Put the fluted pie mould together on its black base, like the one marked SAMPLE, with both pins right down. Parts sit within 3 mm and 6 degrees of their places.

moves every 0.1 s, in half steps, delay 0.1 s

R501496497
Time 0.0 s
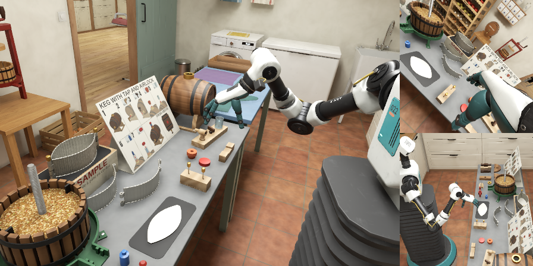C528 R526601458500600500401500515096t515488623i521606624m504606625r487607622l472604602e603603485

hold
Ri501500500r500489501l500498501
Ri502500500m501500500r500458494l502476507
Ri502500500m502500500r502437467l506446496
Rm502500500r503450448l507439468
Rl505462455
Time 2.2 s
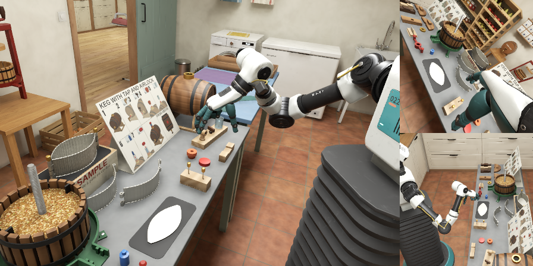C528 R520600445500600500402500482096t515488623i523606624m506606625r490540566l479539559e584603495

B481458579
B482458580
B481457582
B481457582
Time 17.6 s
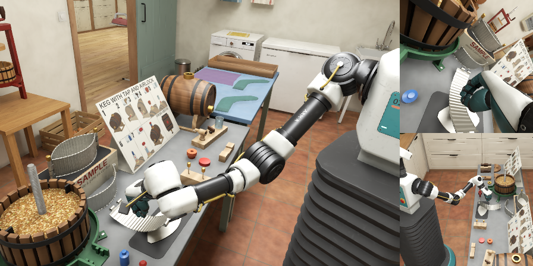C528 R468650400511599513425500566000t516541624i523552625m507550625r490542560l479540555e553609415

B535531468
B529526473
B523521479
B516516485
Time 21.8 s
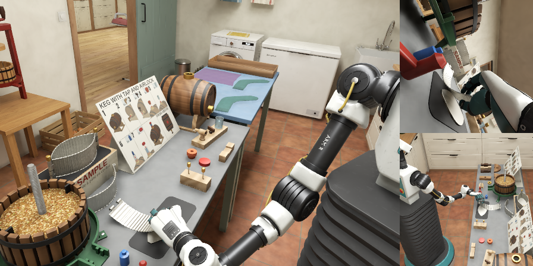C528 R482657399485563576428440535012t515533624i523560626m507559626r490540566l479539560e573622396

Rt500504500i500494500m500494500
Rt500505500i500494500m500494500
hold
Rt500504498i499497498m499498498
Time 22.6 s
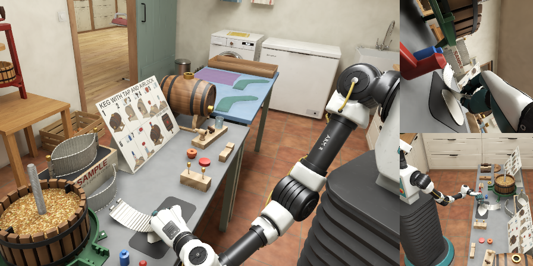C528 R482657399485563576428440535000t515538624i524553625m506552625r490541565l479539559e573622396

R504494502497500502500r500500497
R505492504489500505500r500500497l500500498
R505490508484500508500r500500497l500500498
R506488513481500512500
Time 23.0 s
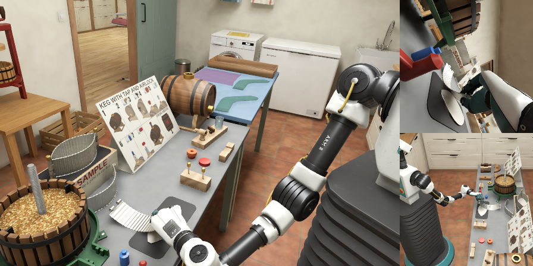C528 R482657399484565574429440537000t515539624i524552625m506552625r490540561l479540555e574623397

R506488513480502513500r500501497l500501498
R507488512480502513500
R506488513478500514500
R506490513478500514500r500501499l500501498
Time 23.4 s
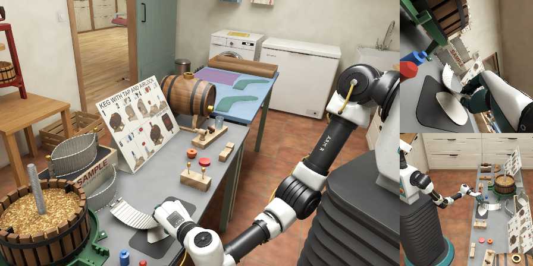C528 R483655401478574564434441546000t515539624i524552625m506552625r490541558l478540553e578625401

R507490515480502513500
R507488515480502513500
R507490515478502514500r499501499
R507492515478502514500
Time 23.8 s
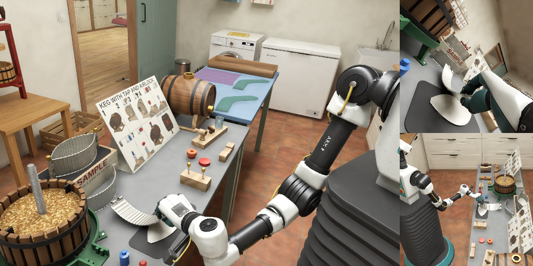C528 R484654404472580554439442554000t515538624i524552625m506552625r490542557l478541551e581628406

R507492515478502514500
R507492515478502514500
R507492515477504512500
R508494516477504512500
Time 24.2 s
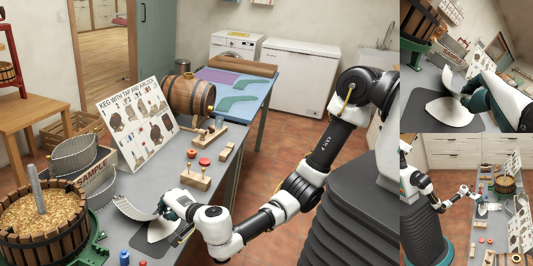C528 R484653407464585539446447565000t515539624i524552625m506552625r490542556l478542551e585629412

R506494517476504515500
R506494517476504515500
R506494517475504513500
R506496517473504514500
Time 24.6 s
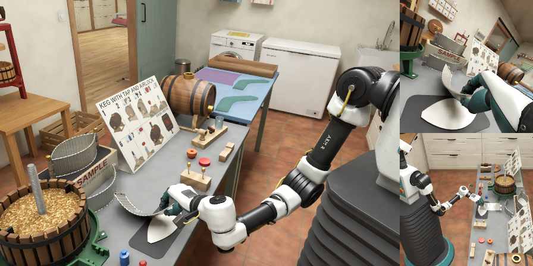C528 R485653410457586526452454575000t515539624i524552625m506552625r490542556l478542551e588630418

R507496519473504514500
R508496516473504514500
R506498517473504514500
R506500517471506514500
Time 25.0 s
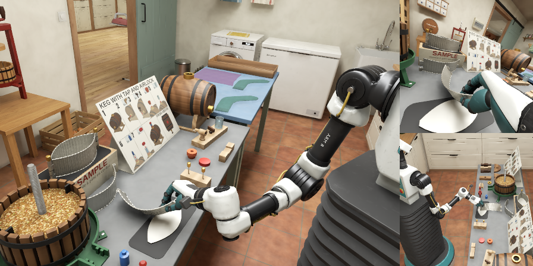C528 R486652413448585510459465584000t515539624i524552625m506552625r490542556l478542551e590630426

R507500519471506514500
R507500519469506515500
R507502519469506515500
R506506517469506515500
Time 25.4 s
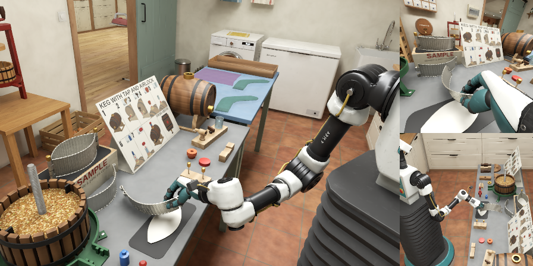C528 R487653417440580495465480592000t515539624i524552625m506551625r490542556l478542551e593629436

R505506516470506512500
R505506516470506512500
R503506512476504510500
R503502508485502507500
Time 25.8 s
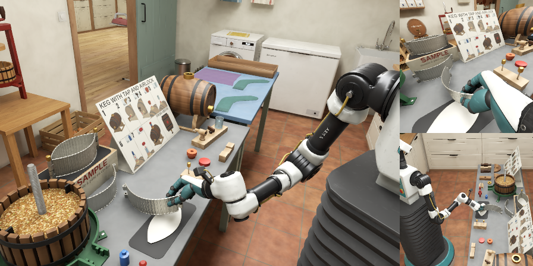C528 R487654420433572482470496595000t515539624i524552625m506551625r490542556l478542551e596626446

R502498503493502504500
R502498499
hold
hold
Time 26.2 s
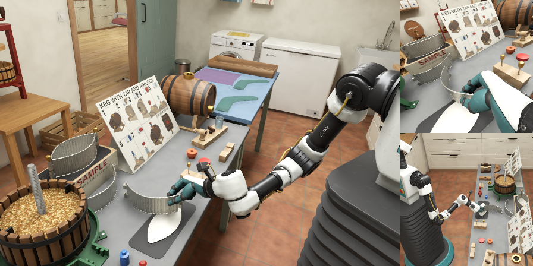C528 R487655421429567476472504596000t515539624i524552625m506552625r490542556l478542551e597625449

hold
Rt501512496i498494498m499495498
Rt500504499i499498499m500498499
Rt500499500i500501500m500501500
Rt500497500i501503500m500503500
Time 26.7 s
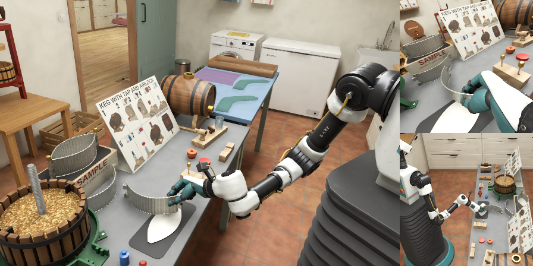C528 R487655421430567476472504596000t515538624i523553625m506552625r490542556l478542551e597625449

Rt500495500i500505500m500505500
Rt500488500i500514500m500514500r500500503l500499504
Rt500491500i500511500m500512500r500499504l500499503
Rt500495500m500508500r500498507l501498505
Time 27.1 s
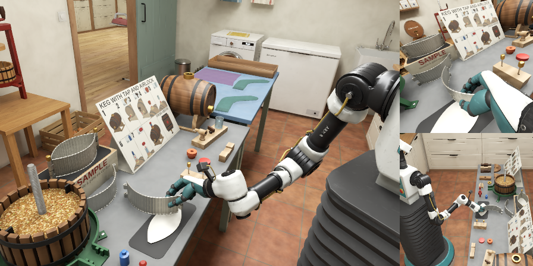C528 R487655421430567476472504596017t515530624i524562625m506562625r490542558l478541553e597625449

Rr500499504l500500503
Rr500501503l500500503
R502494499r500500502l500500503
R502480499l501500502
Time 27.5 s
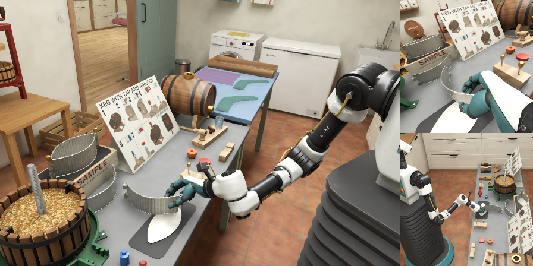C528 R487655421430567476472504596024t515527624i524566625m506567625r490541563l478540557e597625449

R499462498499498498500r500500502
R492444498504490491500r500500502l501500501
R483436499509482480500r500499502l501499501
R470450497516470469500t500504499i500498499m500498499r500499500
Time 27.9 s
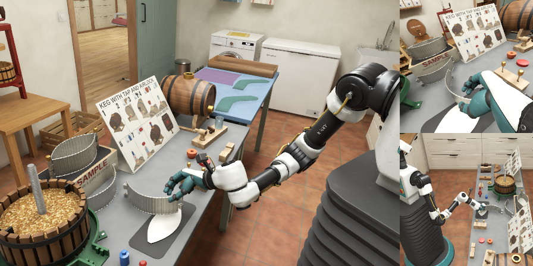C528 R487648421432569475469504595024t515527624i524566625m506567625r490541565l479540559e594623452

R462472495521460458500t500502500i500498500m500498500r500499500
R459484495528454454500t501505499i500498500m500497499r500500499
R461488494531452459500t501510497i499496499m500495498r500500497l500500498
R468492494529448468500t500498500i500501500m500501500r500500501l500500501
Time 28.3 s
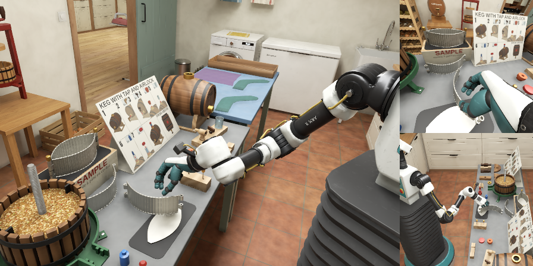C528 R480642421465589473443502582018t515531623i524564625m506564625r490540565l479539559e578615459

R472494494527442476500t500501500i500499500m500499500r500501500l500501500
R476494496523438484500t500504500i500497500m500498500r500501498l500501498
R479494497519434488500t501510498i499494499m500495499r500500497l501500497
R485494498516434492500t499495501i500502500m500502501r500499501l500499501
